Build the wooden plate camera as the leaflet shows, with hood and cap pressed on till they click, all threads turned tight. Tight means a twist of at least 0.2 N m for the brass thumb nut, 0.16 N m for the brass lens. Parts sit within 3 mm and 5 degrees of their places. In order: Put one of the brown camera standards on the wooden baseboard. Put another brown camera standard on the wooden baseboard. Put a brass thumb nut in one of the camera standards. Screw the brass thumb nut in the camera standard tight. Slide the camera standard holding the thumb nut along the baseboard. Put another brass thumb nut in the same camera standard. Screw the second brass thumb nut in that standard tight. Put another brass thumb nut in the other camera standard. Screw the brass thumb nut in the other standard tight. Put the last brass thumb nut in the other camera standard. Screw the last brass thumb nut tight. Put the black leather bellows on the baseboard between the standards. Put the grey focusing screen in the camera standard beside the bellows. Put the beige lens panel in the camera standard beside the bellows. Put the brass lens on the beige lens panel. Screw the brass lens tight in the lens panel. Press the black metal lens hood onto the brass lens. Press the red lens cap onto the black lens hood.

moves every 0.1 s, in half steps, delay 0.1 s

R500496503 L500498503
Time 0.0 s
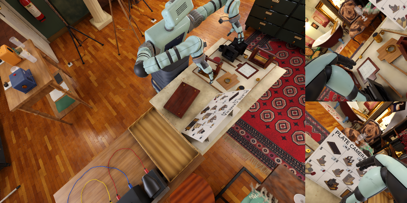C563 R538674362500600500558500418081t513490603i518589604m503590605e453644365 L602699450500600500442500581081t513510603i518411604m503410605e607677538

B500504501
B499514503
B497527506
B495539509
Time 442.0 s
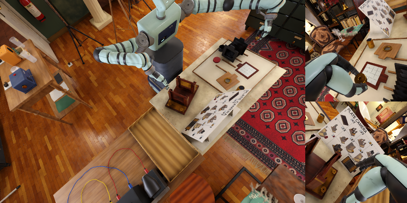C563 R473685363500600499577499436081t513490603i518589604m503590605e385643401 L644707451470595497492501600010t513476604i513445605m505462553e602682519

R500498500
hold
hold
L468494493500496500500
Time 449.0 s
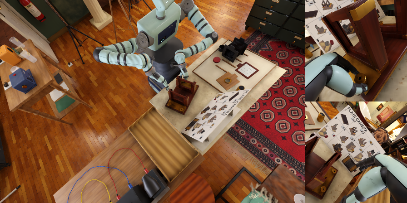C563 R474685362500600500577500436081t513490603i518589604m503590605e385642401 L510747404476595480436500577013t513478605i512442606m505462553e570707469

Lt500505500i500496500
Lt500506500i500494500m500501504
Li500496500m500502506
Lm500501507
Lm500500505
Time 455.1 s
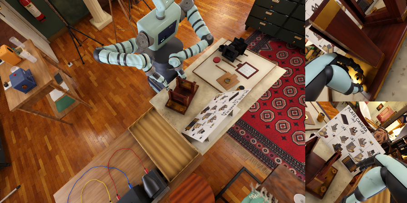C563 R474685362500600500577500436081t513490603i518589604m503590605e385642401 L509748404500600501436500577004t503472605i523446605m506463559e559701459

Lt496500500i504499500
Lt495501500i504498500
Lt500503500i501496500
Lt506506499i494493500
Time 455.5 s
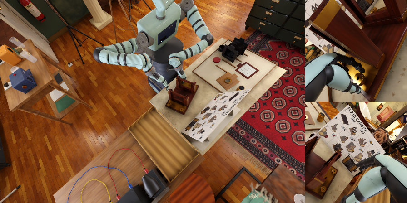C563 R474685362500600500577500436081t513490603i518589604m503590605e385642401 L509748404500600501436500577004t498472605i527446605m506463559e559701459

Lt513507499i487493500
Lt515506499i486495500
Lt511501500i491500500
Lt505495499i497506499
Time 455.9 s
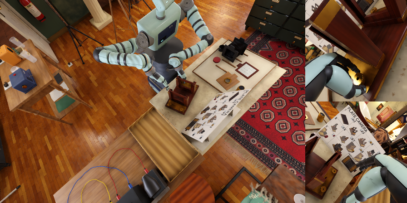C563 R474685362500600500577500436081t513490603i518589604m503590605e385642401 L509748404500600501436500577015t512478604i514438606m506463559e559701459

Lt501489498i500512498
Lt500488498i501512498
Lt498491498
Lt497491498i503511498
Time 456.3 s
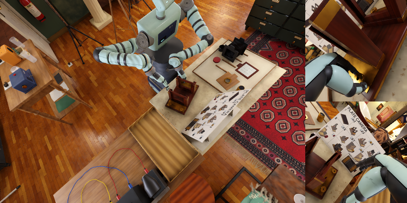C563 R474685362500600500577500436081t513490603i518589604m503590605e385642401 L509748404500600501436500577009t514475604i512442605m506463559e559701459

Lt496490498i504511498
Lt496489497i505511497
L500498503t496488497i504512497
Lt497487498i504512497
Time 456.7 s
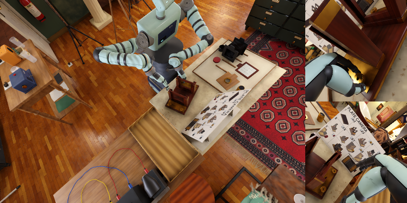C563 R474685362500600500577500436081t513490603i518589604m503590605e385642401 L509748404500600500436500577008t509474604i517443606m506463559e559701459

Lt498487498i503512497
Lt499486498i501512497
Li499511497
Lt496499500i503500500
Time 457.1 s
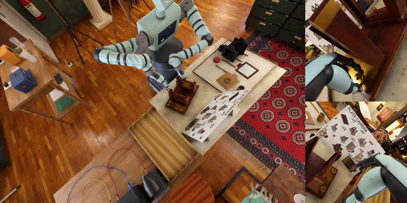C563 R474685362500600500577500436081t513490603i518589604m503590605e385642401 L509748404500600501436500577003t502471604i523447605m506463559e559701459

Lt496502500i505498500
Lt497503500i503496500
Lt503505500i497494500
Lt511507500i490493500
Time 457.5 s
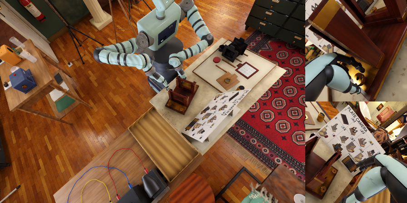C563 R474685362500600500577500436081t513490603i518589604m503590605e385642401 L509748404500600501436500577006t498473604i527445605m506463559e559701459

Lt515507500i486494500
Lt513503499i489498500
Lt507497499i494504500
Lt503491498i499510499
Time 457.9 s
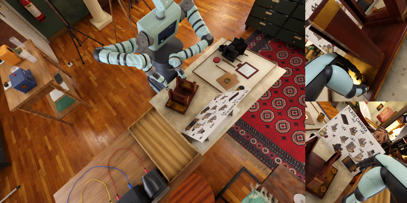C563 R474685362500600500577500436081t513490603i518589604m503590605e385642401 L509748404500600501436500577015t512479604i514438605m506463559e559701459

Lt501488498i501512498
Lt498490498i502511498
Lt497490498
Lt497490498i503511498
Lt496490497i504511497
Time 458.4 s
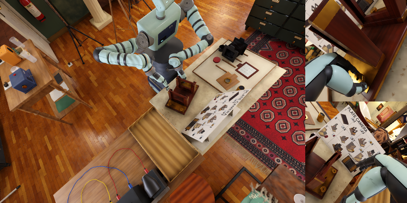C563 R474685362500600500577500436081t513490603i518589604m503590605e385642401 L509748404500600500437500577009t514475604i513442606m506463559e559701459

Lt495489497i504512497
Lt496488498i504512497
Lt496487498i503512497
Lt498486498i502512497
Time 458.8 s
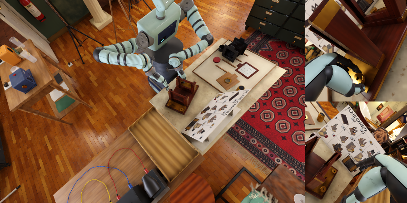C563 R474685362500600500577500436081t513490603i518589604m503590605e385642401 L509748404500600501436500577008t508474604i519444606m506463559e559701459

Li500512497
Lt496497499i503502500
Lt495500500i504499500
Lt496501500i504497500
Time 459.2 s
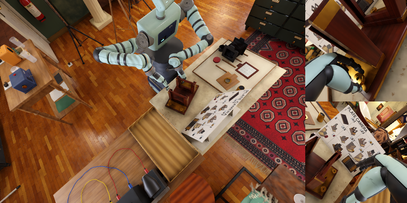C563 R474685362500600500577500436081t513490603i518589604m503590605e385642401 L509748404500600501436500577003t502471604i524447606m506463559e559701459

Lt500504500i499495500
Lt508507500i493493500
Lt514507500i487493500
Lt514505499i487496500
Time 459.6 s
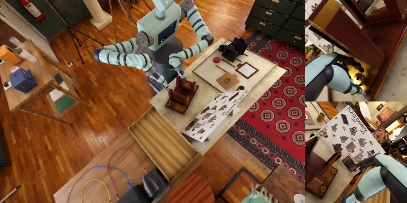C563 R474685362500600500577500436081t513490603i518589604m503590605e385642401 L509748404500600501436500577007t499473605i526444606m506463559e559701459

Lt509500499i492501500
Lt504493498i497508499
Lt501489498i500512498
Lt498489498i501512498
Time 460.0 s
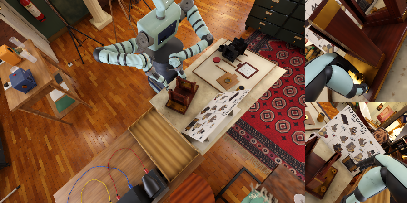C563 R474685362500600500577500436081t513490603i518589604m503590605e385642401 L509748404500600501436500577012t514477604i513441606m506463559e559701459

hold
Lt497490498i503510498
Lt497490497i504511497
Lt496489497i505511497
Lt496488498i504512497
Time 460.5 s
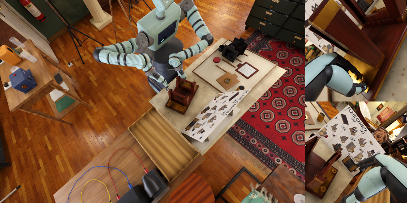C563 R474685362500600500577500436081t513490603i518589604m503590605e385642401 L509748404500600500436500577009t512475604i514443606m506463559e559701459

Lt497487498i504512497
Lt498486498i503512497
Lt499486498i501512497
Lt496496500i503502500
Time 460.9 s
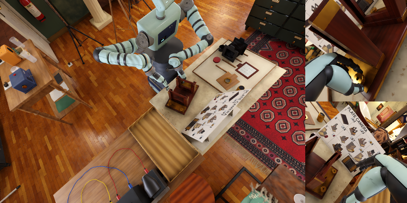C563 R473685362500600500577500436081t513490603i518589604m503590605e385642401 L509748404500600501436500577006t506473605i521445606m506463559e559701459

Lt495499499i503499500
Lt495501499i504498500
Lt498503499i501496500
Lt505506500i496494500
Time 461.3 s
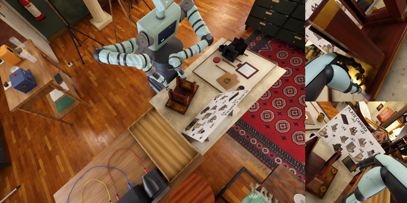C563 R474685362500600500577500436081t513490603i518589604m503590605e385642401 L509748404500600501436500577004t499472604i526446606m506463559e559701459

Lt512507500i489493500
Lt515506500i486495500
Lt512502500i490499500
Lt506496499i495505499
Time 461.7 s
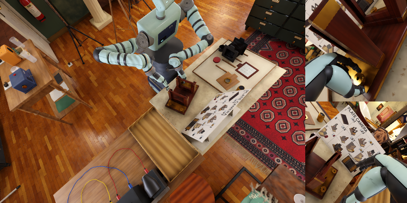C563 R474685362500600500577500436081t513490603i518589604m503590605e385642401 L509748404500600501436500577014t509478604i517439606m506463559e559701459

Lt502490498i500511498
Lt500488498i501512498
Lt498490498
Lt497490498i502510498
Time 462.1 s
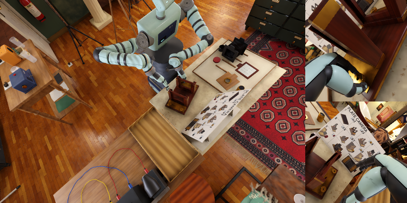C563 R474685362500600500577500436081t513490603i518589604m503590605e385642401 L509748404500600501436500577009t514475604i512443605m506463559e559701459

Lt496490498i503510498
Lt496489497i504511497
Lt496488497i505512497
Lt496487497i504512497
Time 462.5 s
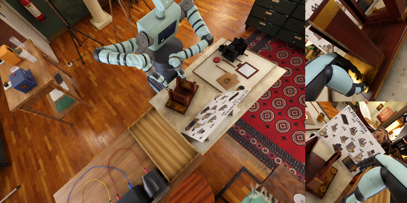C563 R474685362500600500577500436081t513490603i518589604m503590605e385642401 L509748404500600501436500577009t510474604i516443606m506463559e559701459

Lt497487498i503512497
Lt499486498i502512497
Li501512497
Lt496498500i503501500
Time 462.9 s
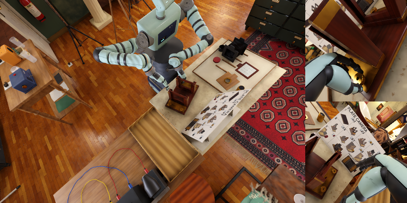C563 R474685362500600500577500436081t513490603i518589604m503590605e385642401 L509748404500600501436500577004t502472605i523447605m506463559e559701459

Lt495501500i504498501
Lt496502500i503496501
Lt502504500i499494500
Lt509507500i491493500
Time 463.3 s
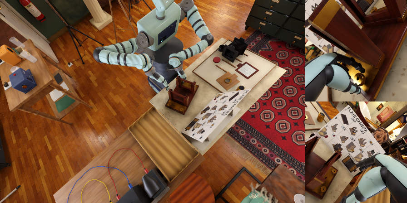C563 R474685362500600500577500436081t513490603i518589604m503590605e385642401 L509748404500600501436500577006t498473605i527445606m506463559e559701459

Lt515507500i486494500
Lt514504499i488497500
Lt508498499i493502499
Lt503492498i498509498
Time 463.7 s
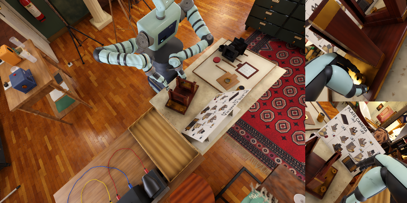C563 R474685362500600500577500436081t513490603i518589604m503590605e385642401 L509748404500600501436500577015t513478604i513439606m506463559e559701459

Lt501488498i501512498
Lt498490498i502511498
hold
Lt497490498i503510498
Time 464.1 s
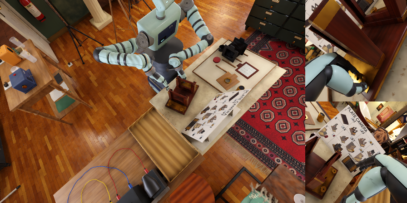C563 R474685362500600500577500436081t513490603i518589604m503590605e385642401 L509748404500600501436500577009t513475604i513443605m506463559e559701459

Lt496490498i503511498
Lt496489497i504511497
Lt496488497i504512497
L500498503t497487497i504512497
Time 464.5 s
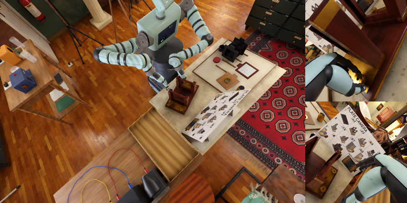C563 R474685362500600500577500436081t513490603i518589604m503590605e385642401 L509748404500600500436500577009t510474605i516443606m506463559e559701459

Lt498486498i503512497
Li501512497
Lt497497500i503502500
Lt496500500i504499500
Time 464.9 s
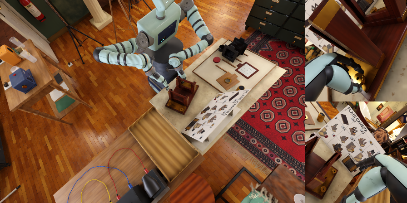C563 R474685362500600500577500436081t513490603i518589604m503590605e385642401 L509748404500600501436500577003t501471604i524448605m506463559e559701459

Lt496501500i504497500
Lt500503500i501495500
Lt506506500i494493500
Lt513507500i487493500
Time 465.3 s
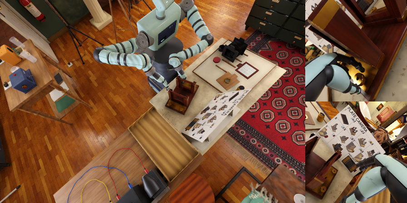C563 R474685362500600500577500436081t513490603i518589604m503590605e385642401 L509748404500600501436500577007t499473604i527444605m506463559e559701459

Lt515506500i486495500
Lt511501499i491500500
Lt505495498i497507499
Lt501489498i500512499
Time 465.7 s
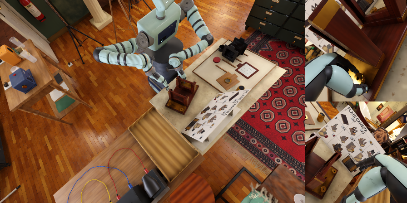C563 R474685362500600500577500436081t513490603i518589604m503590605e385642401 L509748404500600501436500577014t514478604i513439606m506463559e559701459

Lt500488498i501512498
Lt497490498
Li503511498
Lt496490497i504511497
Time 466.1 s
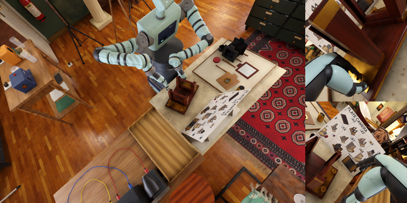C563 R474685362500600500577500436081t513490603i518589604m503590605e385642401 L509748404500600500436500577009t514474604i512442606m506463559e559701459

Lt496489497i505511497
Lt496488498i504512497
Lt497487498i504512497
Lt498487498i502512497
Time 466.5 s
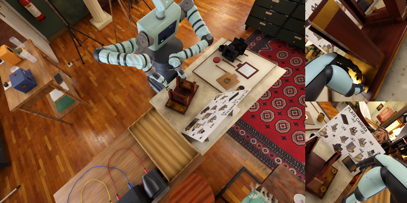C563 R474685362500600500577500436081t513490603i518589604m503590605e385642401 L509748404500600501436500577008t507474604i519444606m506463559e559701459

Lt499486498i501512497
hold
Lt496499500i503500500
Lt495502499i504498500
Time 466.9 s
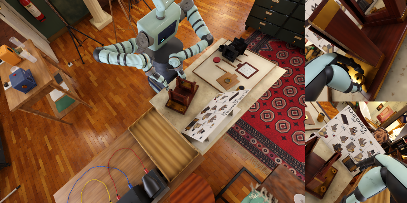C563 R474685362500600500577500436081t513490603i518589604m503590605e385642401 L509748404500600501436500577002t501470605i524448605m506463559e559701459

Lt497503499i503496500
Lt503505500i497494500
Lt510507500i490493500
Lt515506500i486494500
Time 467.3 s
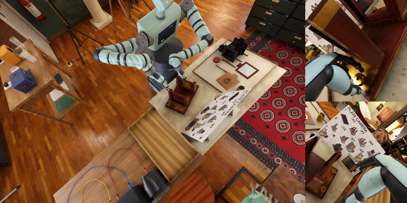C563 R474685362500600500577500436081t513490603i518589604m503590605e385642401 L509748404500600501436500577009t500474604i525443605m506463559e559701459

Lt513503500i489498500
Lt508497500i495504500
Lt503491499i499510499
Lt501488497i501512498
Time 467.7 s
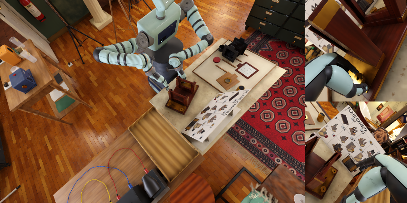C563 R474685362500600500577500436081t513490603i518589604m503590605e385642401 L509748404500600501436500577012t514477604i513441606m506463559e559701459

Lt498490498i501511498
Lt497490498i502511498
Lt497490498i503511498
Lt496490497i504511497
Lt495489497i504511497
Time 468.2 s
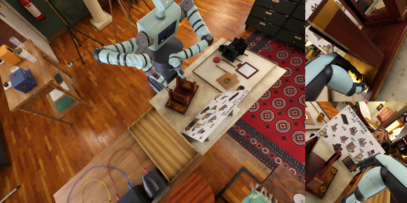C563 R474685362500600500577500436081t513490603i518589604m503590605e385642401 L509748404500600500436500577009t513475605i513443606m506463559e559701459

Lt495488497i504512497
Lt496487498i503512497
Lt498486498i503513497
hold
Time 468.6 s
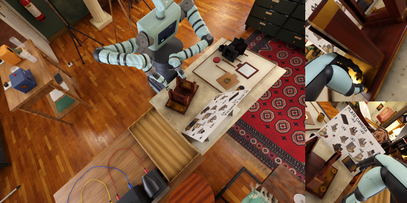C563 R474685362500600500577500436081t513490603i518589604m503590605e385642401 L509748404500600501436500577007t506473605i520445606m506463559e559701459

Lt495497499i503502500
Lt495500499i504498500
Lt495501499i503497500
Lt500504500i499495500
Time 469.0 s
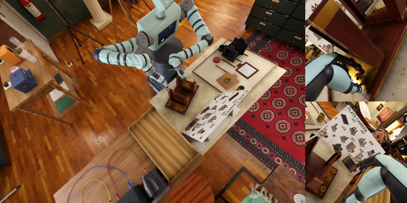C563 R474685362500600500577500436081t513490603i518589604m503590605e385642401 L509748404500600501436500577004t500471604i526447606m506463559e559701459

Lt507507500i492493500
Lt514507500i487493500
Lt514505500i487495500
Lt509500500i492501500
